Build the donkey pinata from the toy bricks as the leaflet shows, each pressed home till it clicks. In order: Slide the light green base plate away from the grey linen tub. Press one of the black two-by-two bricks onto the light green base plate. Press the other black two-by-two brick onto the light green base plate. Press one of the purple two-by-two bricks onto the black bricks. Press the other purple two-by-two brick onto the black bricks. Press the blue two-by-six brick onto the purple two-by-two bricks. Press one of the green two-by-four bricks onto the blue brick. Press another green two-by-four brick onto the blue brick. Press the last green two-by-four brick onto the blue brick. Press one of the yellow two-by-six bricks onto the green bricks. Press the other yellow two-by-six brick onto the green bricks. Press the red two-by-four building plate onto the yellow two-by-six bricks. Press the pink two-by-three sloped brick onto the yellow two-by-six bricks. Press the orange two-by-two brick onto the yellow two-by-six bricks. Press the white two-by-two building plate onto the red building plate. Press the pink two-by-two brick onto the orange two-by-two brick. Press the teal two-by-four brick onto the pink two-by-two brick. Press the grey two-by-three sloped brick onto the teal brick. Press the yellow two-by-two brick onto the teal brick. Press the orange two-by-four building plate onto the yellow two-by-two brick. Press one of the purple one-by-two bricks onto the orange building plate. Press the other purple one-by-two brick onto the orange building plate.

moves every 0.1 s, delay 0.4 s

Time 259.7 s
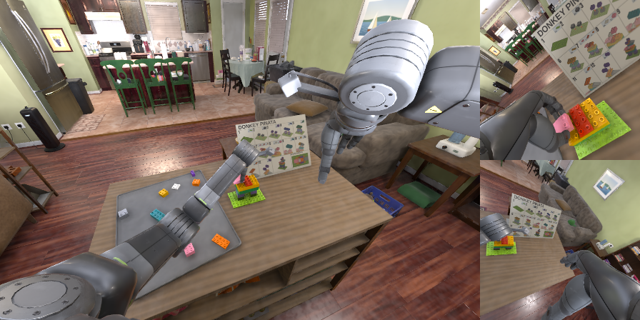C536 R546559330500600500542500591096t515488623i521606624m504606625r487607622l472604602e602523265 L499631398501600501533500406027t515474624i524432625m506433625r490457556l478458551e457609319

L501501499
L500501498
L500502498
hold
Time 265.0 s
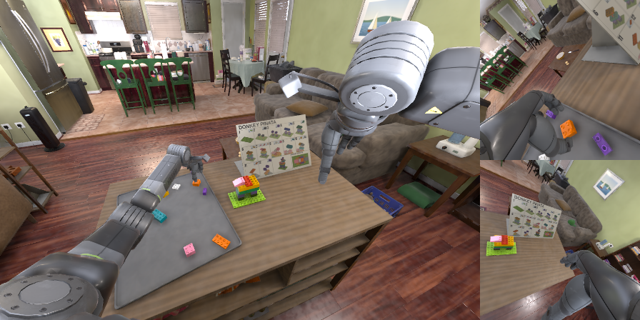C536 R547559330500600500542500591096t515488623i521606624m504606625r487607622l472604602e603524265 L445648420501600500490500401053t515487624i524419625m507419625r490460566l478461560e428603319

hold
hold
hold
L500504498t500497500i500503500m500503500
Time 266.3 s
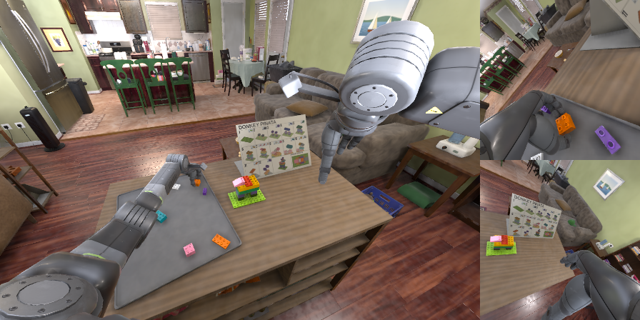C536 R547559330500600500542500591096t515488623i521606624m504606625r487607622l472604602e603524265 L443658421499600500489500401038t515481624i524427625m507427625r490460566l478461560e430603320

L501490498t500500499i500502500m500502500
L502482498t501493499m499502499r500500499l501500499
L507471497500499500500t501486497i499504499m499505498r500500497l501500497
L514463495500498500500t502481496i499507498m499507497
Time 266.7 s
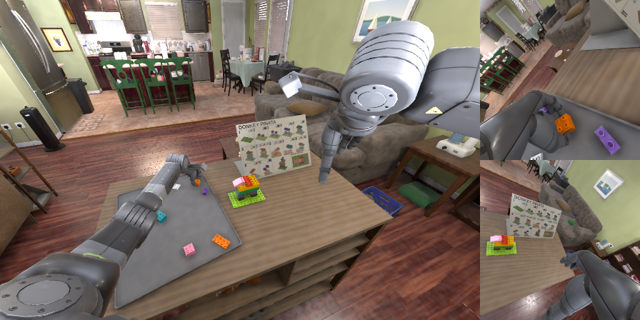C536 R547559330500600500542500591096t515488623i521606624m504606625r487607622l472604602e603524265 L443658421499600500489500401030t515477625i524433625m507433625r490460566l478461560e430603320

L526461492500495500500t501483496i499508498r500500497
L538465489500492500500t501483496i499510497m500509497r500500497l501500497
L547471487500490500500
L551476486500490500500r500500497
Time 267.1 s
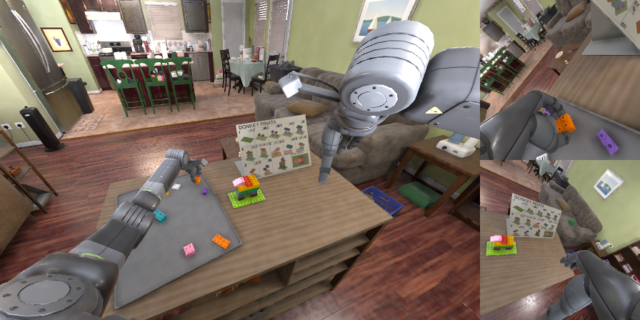C536 R547559329500600500542500591096t515488623i521606624m504606625r487607622l472604602e603524265 L444651421500600500489500401028t515476624i524433626m506433625r490460564l479461558e429603320

L552480486500490500500r500500497l500500498
L553481486500491500500e528500506
L552482486500490500500
L552482485500490500500t501482495r500499498l500499498
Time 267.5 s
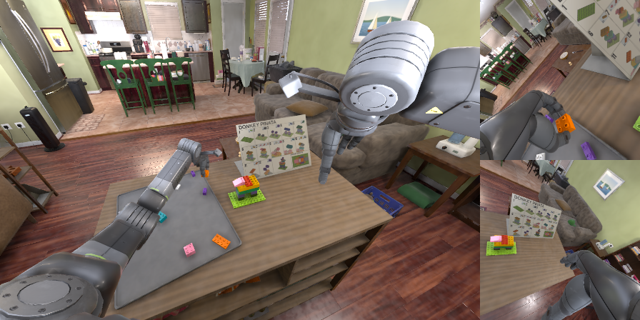C536 R547559330500600500542500591096t515488623i521606624m504606625r487607622l472604602e603524265 L459639417499600500500500400027t515475624i524434625m506434625r490460561l480461555e431604320

L553482485500490499500
L552482486500491500500
L552483486499491500500r499499499l500499499
L552484486500491500500
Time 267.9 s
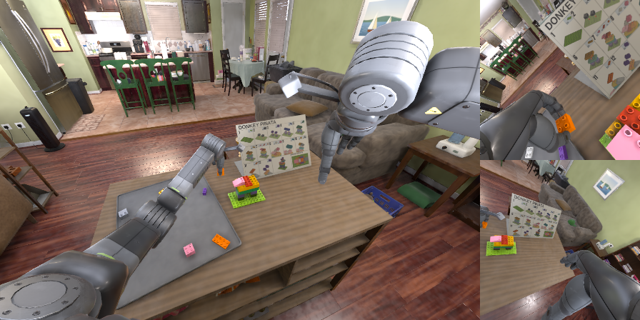C536 R546559330500600500543500591096t515488623i521606624m504606625r487607622l472604602e603524265 L479632412500600500514500401027t515475624i524434625m506434625r491460558l479461553e442605322

L549489486500492500500
L543495487500494500500r500498499l500499500
L531503491500496500500
L517509494
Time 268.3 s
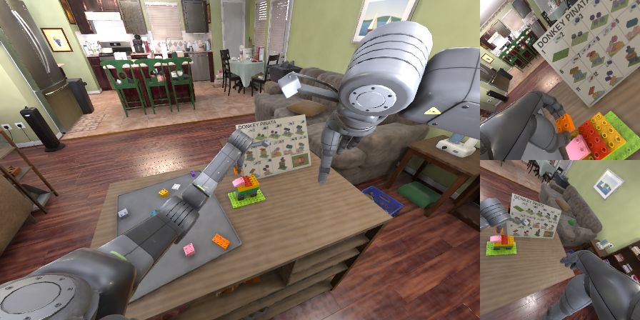C536 R546559330500600500542500591096t515488623i521606624m504606625r487607622l472604602e602524265 L499626407500600500526500403027t515475624i524434625m506434625r490459557l479459551e457603324

L506508497
hold
hold
L499499499
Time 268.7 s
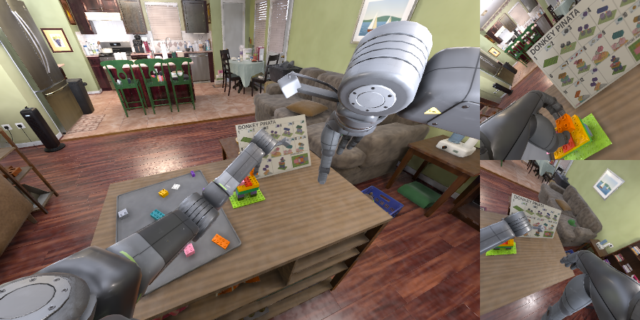C536 R546559330500600500543500591096t515488623i521606624m504606625r487607622l472604602e602524265 L514625404500600500534500406027t515475624i524434625m506434625r490457556l478458551e470600324

hold
hold
hold
L499499499
hold
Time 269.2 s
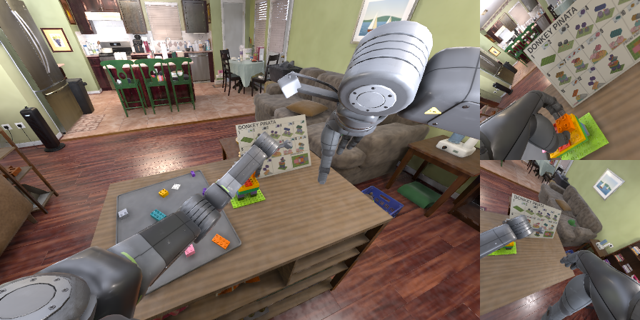C536 R546559329500600500542500591096t515488623i521606624m504606625r487607622l472604602e602524265 L515627403500600500534500406027t515475624i524434625m506434625r490457556l478458551e472600323

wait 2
L499501500
L498504500
L498507500
L499509499
L499510499
L499509499
L499506499
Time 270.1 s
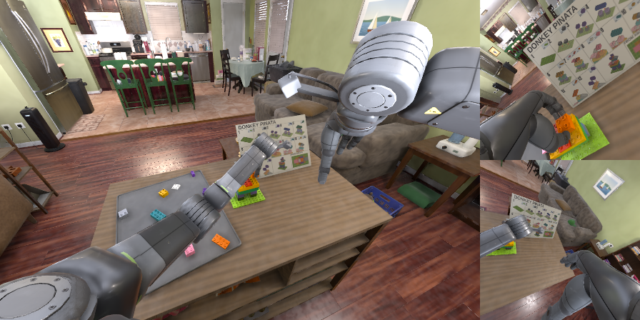C536 R546559330500600500543500591096t515488623i521606624m504606625r487607622l472604602e602524265 L515628404500600500534500406027t515475624i524434625m506434625r490457556l478458551e471600323

L499503498
L499502498
hold
L500501499
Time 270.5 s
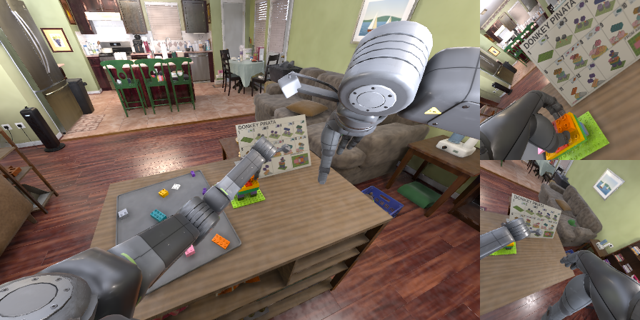C536 R546559330500600500543500591096t515488623i521606624m504606625r487607622l472604602e602524265 L514632404500600500534500406027t515475624i524434625m506434625r490457556l478458551e471602322

L500501499
L500501499
hold
hold
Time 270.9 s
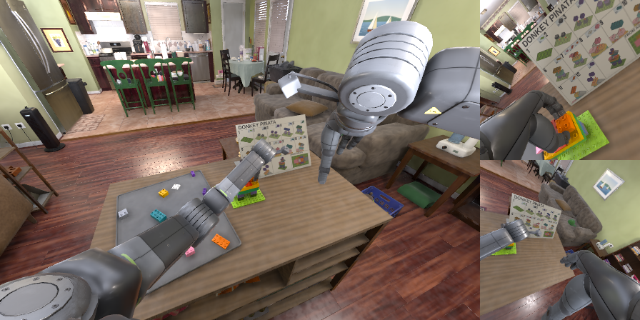C536 R546559330500600500542500591096t515488623i521606624m504606625r487607622l472604602e602524265 L514633403500600500534500406027t515475624i524434625m506434625r490457556l478458551e471603322

L499503499t502476493i498512497m500511496
L499504499t502474492i498513496m500512495
L500505499
L500506498
L500507498
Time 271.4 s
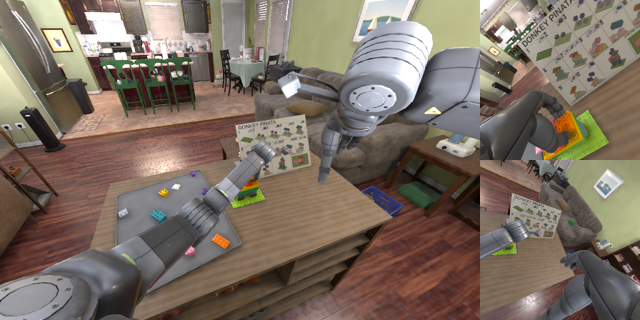C536 R546559330500600500542500591096t515488623i521606624m504606625r487607622l472604602e602524266 L514633404500600500534500406027t515475624i524434625m506434625r490457556l478458551e471603322

L499508498
hold
hold
L499504498
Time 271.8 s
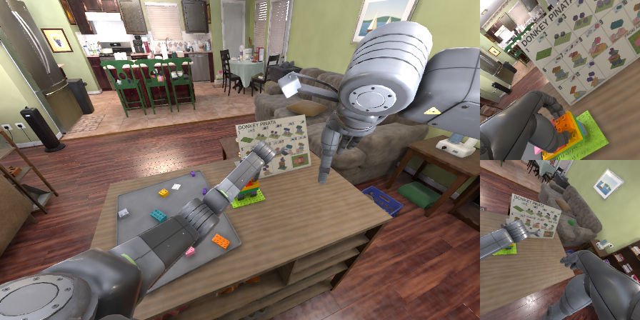C536 R546559330500600500542500591096t515488623i521606624m504606625r487607622l472604602e602524266 L514634404500600501534501406026t514475624i523435625m507434625r490457556l478458551e471603322

L500502499
L500501499
L500500498
L499500498
L499500498
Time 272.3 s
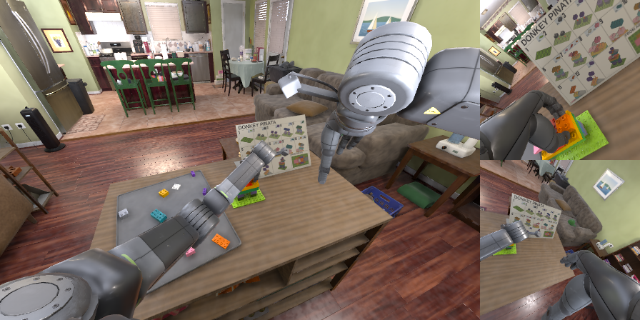C536 R546559330500600500542500591096t515488623i521606624m504606625r487607622l472604602e602524266 L514635404500600501534501406026t514475624i523435625m507434625r490457556l478458551e471603322

hold
hold
L499499498t501486497i499506498m499506498
Lt501500500i500501500m500501500
Lt500501500i500499500m500499500
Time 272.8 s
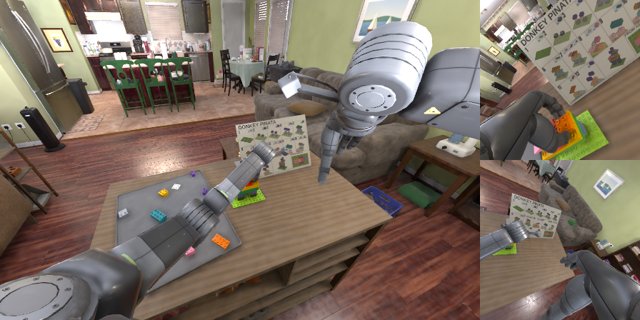C536 R546559330500600500542500591096t515488623i521606624m504606625r487607622l472604602e602524265 L514635404500600500534500406026t514475624i523435625m507434625r490457556l478458551e471603321

L500498499t500502500i500499500m500499500
L500497499t500501500i500498500m500498500
L500494499t500502500i500497500m500497500
L500489499t500506500i500492500m500492500r500501504l501502502
L500484499t500505500l500501503e498493506
L500481499t500503500r500502507l501502506e499492506
L500482499
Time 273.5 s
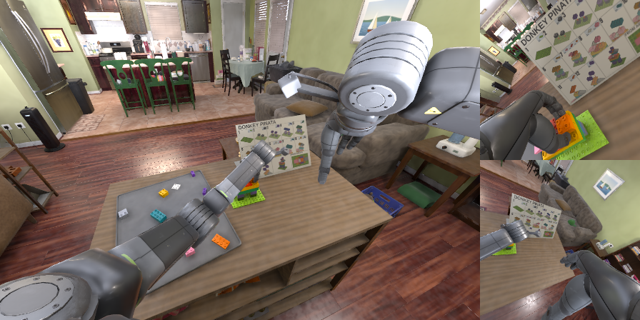C536 R546559330500600500542500591096t515488623i521606624m504606625r487607622l472604602e602524265 L514634403500600500534500406031t515478625i523432625m507432625r490457556l478458551e471603321

L500487499r500500504l500500503
Lr500500502l500500502
Lt501499500r500500502l500500502
hold
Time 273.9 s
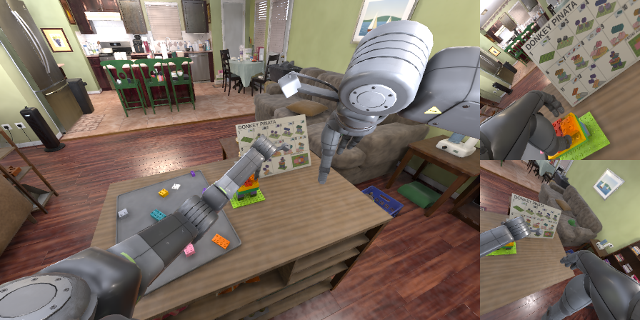C536 R546559329500600500542500591096t515488623i521606624m504606625r487607622l472604602e602524265 L514629403500600500534500406043t514483625i523425625m507425625r490459561l479460556e470601323

hold
Lt500501500i500498501r500500501
Lt500507501i499491502m499509497
Lt500518501i496480501m498525479
Lt500525499i493476498m499531459
Lt500523497i494479496m500522459
Li495488497m501506474
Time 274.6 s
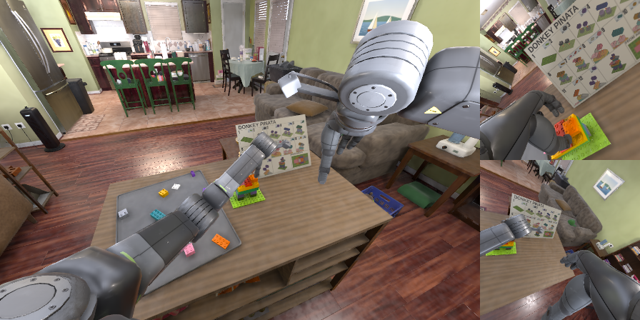C536 R546559330500600500543500591096t515488623i521606624m504606625r487607622l472604602e602524265 L514627403500600500534500406043t515482625i523424625m507424625r490459565l479460559e470600323

Lm501502490
Li499499500m501501494
Lt500501500m500501495
hold
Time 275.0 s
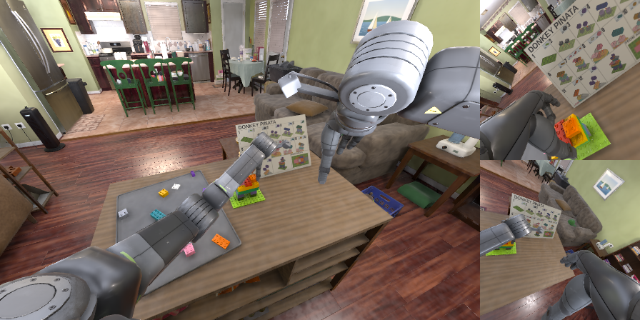C536 R546559329500600500542500591096t515488623i521606624m504606625r487607622l472604602e602524265 L514627403500600500534500406063t515505624i517399625m505456588r490459566l479460559e470600323

hold
hold
L497492499t500489502i500505502
L492486500500501500500t500484501i500511502
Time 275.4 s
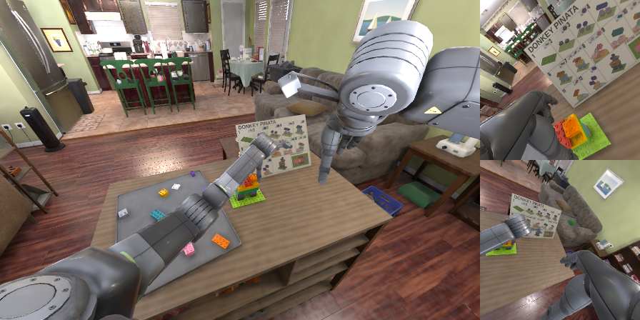C536 R546559329500600500542500591096t515488623i521606624m504606625r487607622l472604602e602524265 L514627403500600500534500406072t515512623i515394624m506457575r490459566l479460559e470600323

L477486502500503500500t500484498i500511501
L461494504500506500500t500489494i500512499
L449505505500508500500t500490487i500511492
L445511506500510500500t501490485i500513485
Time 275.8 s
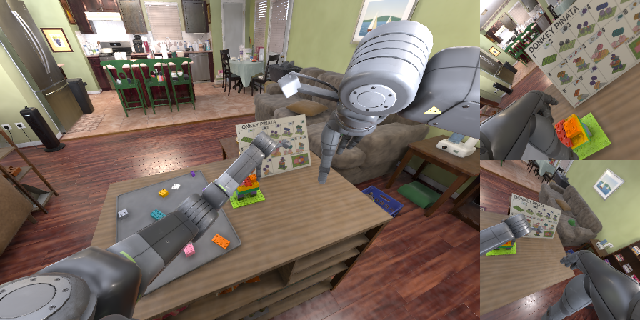C536 R546559329500600500542500591096t515488623i521606624m504606625r487607622l472604602e602524265 L513625403500600500534500406066t515507624i515397625m506457574r490459566l479460559e470600323

L445515507500510500500t500495491i501511484
L445516507500510500500t500494494i500505491
L444517506500510500500t500496497i500503496
L444517506500510500500t500498499i500500501e455504490
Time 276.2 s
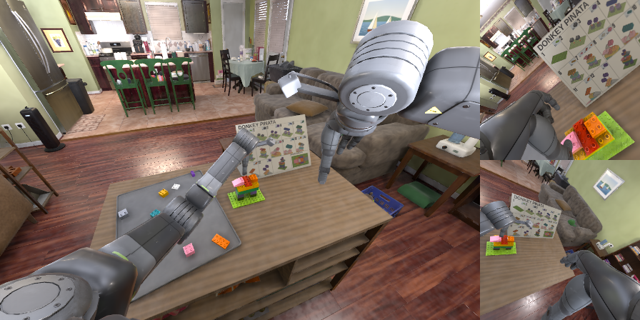C536 R546559329500600500542500591096t515488623i521606624m504606625r487607622l472604602e602524265 L498625405500600500526500403039t515490616i515415621m506457574r490459566l479460559e460603324

L445516506500509500500t501493498i501507497m500500498r500500498l500500499e457500490
L445516506500509500500t501499500i500499500m500499500r500501500l500501500
L445516506500510500500t501494498i501505497m500500499r500500499l500500499
L445516506501510500500t500503500i500498500m500500501r500500501l501500501
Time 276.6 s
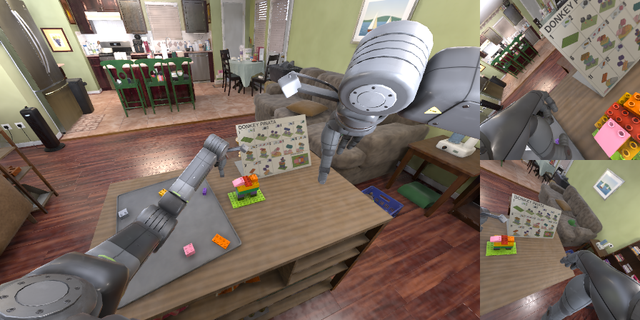C536 R546559330500600500542500591096t515488623i521606624m504606625r487607622l472604602e602524265 L476632408500600500512500401028t516483607i516423608m506457574r490459566l479460559e442607320

L445516506501510500500i500499500
L445517506500509500500m500500501
L445518506500509500500
L447518506500509500500
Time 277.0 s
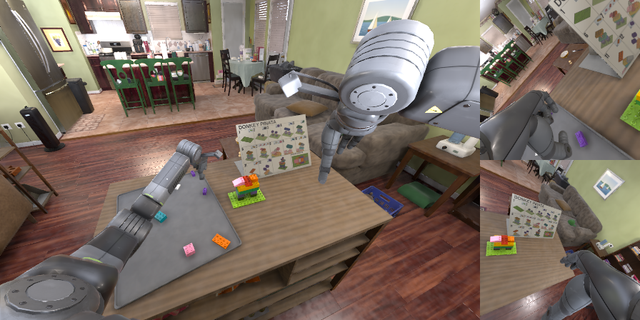C536 R546559330500600500542500591096t515488623i521606624m504606625r487607622l472604602e603524265 L455638411500600500499500400022t517479606i516426607m506456573r490460565l478461559e427607316

L451520505501508500500
L458521504501507500500
L472522502
L485518501
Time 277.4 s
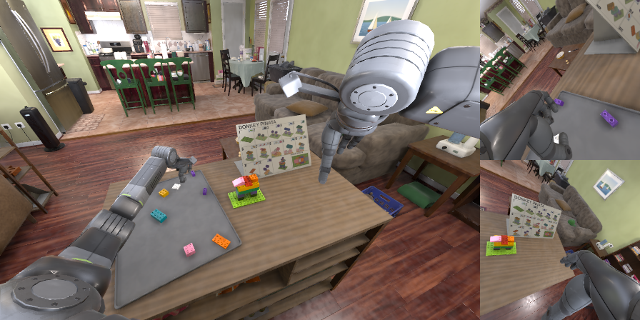C536 R547559330500600500542500591096t515488623i521606624m504606625r487607622l472604602e603524265 L433646414500600500486500401027t516482607i516424608m506457574r490459566l479461560e417604313

L495510500
L499503499
hold
hold
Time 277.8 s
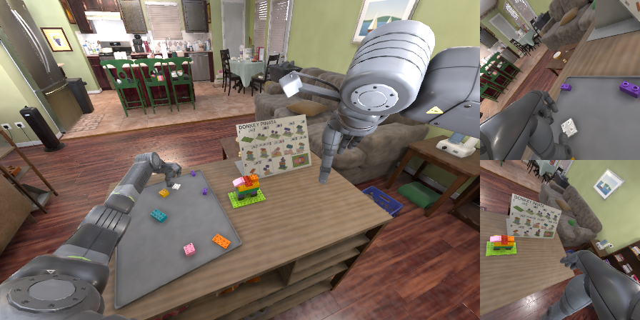C536 R547559330500600500542500591096t515488623i521606624m504606625r487607622l472604602e603524265 L419655416501600500478500402027t516482607i516424608m506457574r490459566l479461560e416600315

hold
hold
L502498498
hold
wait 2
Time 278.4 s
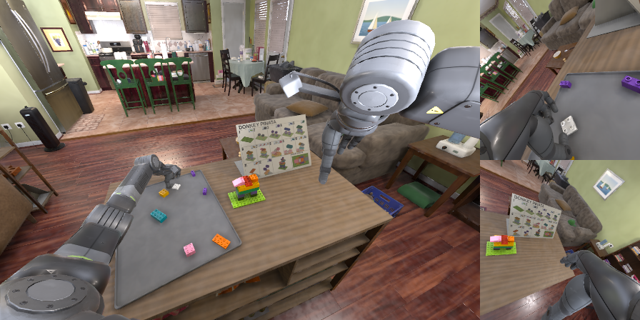C536 R547559330500600500542500591096t515488623i521606624m504606625r487607622l472604602e603524265 L418657416500600500478500402027t516482607i516424608m506457574r490459566l479461560e417600316

L499500499
L499504499
L499508499
L500512498
L500513498
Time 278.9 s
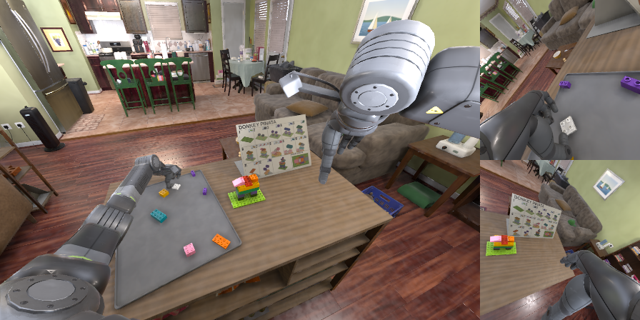C536 R547559330500600500542500591096t515488623i521606624m504606625r487607622l472604602e603524265 L418657416500600500478500402027t516482607i516424608m506457574r490459566l479461560e416601315

L501513498500500501500
L501508499
hold
hold
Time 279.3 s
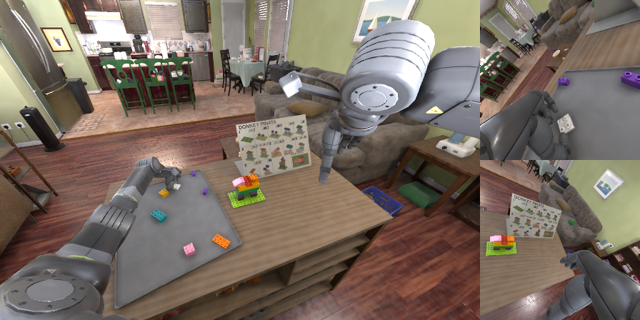C536 R547559330500600500542500591096t515488623i521606624m504606625r487607622l472604602e603524265 L418661416500600500478500402027t516482607i516424608m506457574r490459566l479461560e418601316

hold
Lt500497500i500503500
L500498498t501495500i501505500
hold
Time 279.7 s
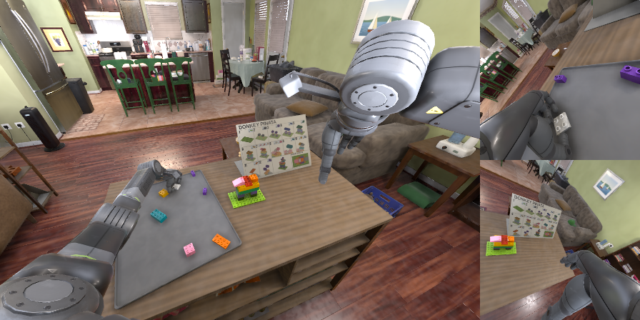C536 R547559330500600500542500591096t515488623i521606624m504606625r487607622l472604602e603524265 L418664416499600500478500402027t516482607i516424608m506457574r490459566l479461560e420601317

Li501505500
Li500505500
Lt500499500i500505500
Lt499504500i500505500
Li500505500
Li500505500
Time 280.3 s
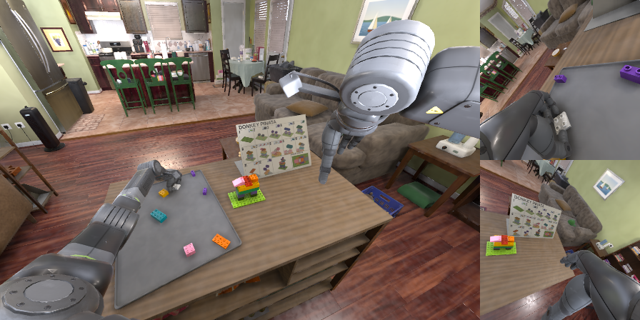C536 R547559330500600500542500591096t515488623i521606624m504606625r487607622l472604602e603524265 L418664416499600500478500402020t517477607i517429608m506457574r490459566l479461560e420601317

Li501505500
Li501505500
Li501505500
Lt500497499i500502498
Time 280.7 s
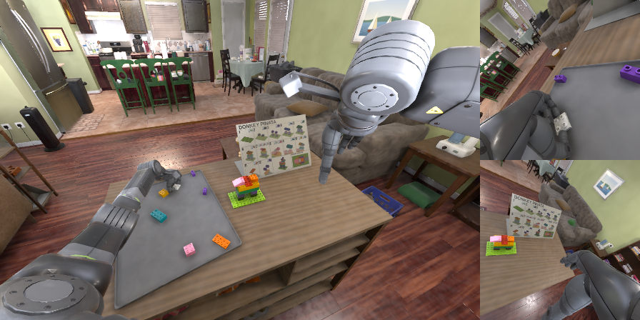C536 R547559330500600500542500591096t515488623i521606624m504606625r487607622l472604602e603524265 L418664416499600500478500402019t516479607i517435608m506457574r490459566l479461560e420601317

Lt500494498i500503497m500500497r500500497l500500498
L501498498t501493498i501504497
L501491499t500493498i501507497m500500497l500500497
L502482499i502510496m500500497r500500497
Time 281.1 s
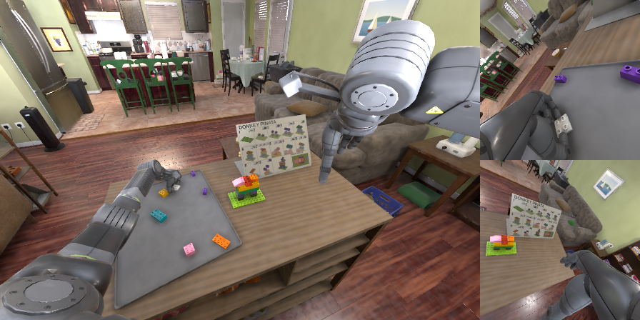C536 R547559330500600500542500591096t515488623i521606624m504606625r487607622l472604602e603524265 L418664416499600500478500402019t516482607i518439608m506457574r490459566l479461560e420601317

L508469497500499500500m500500497l500500498
L517462495500497500500t500494497i502511495m500500497r500500497l501499498
L530460493500494500500m500500497r500500497l501499498
L542466491500492499500
